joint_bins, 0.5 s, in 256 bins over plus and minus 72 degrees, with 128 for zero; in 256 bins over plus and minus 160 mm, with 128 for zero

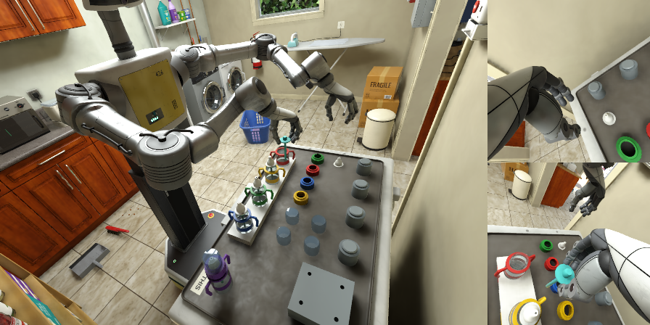R joints 77 26 -77 111 47 -67 60, 562 148 215, 0 -1 -100, 68 73 -1, 35, tips 14 25 134, 25 77 136, 6 76 135, -11 70 131. L joints 59 72 -68 106 51 -56 62, 709 360 206, 0 0 -100, -100 -2 0, 45, tips 14 -20 134, 25 -81 135, 6 -81 135, -11 -82 132. Torso joints 825. Base. Camera 841 -505 658, -48 64 -60, 85 49 -16

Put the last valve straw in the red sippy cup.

132 112 126 122 129 132 124 49 128 128 128 128 128 128 128 128 128 128 128 128 128 128 128 128 128 128 128 109 128 128 128 128 128 128 128 128 128 128 128 128 129 128 128 128
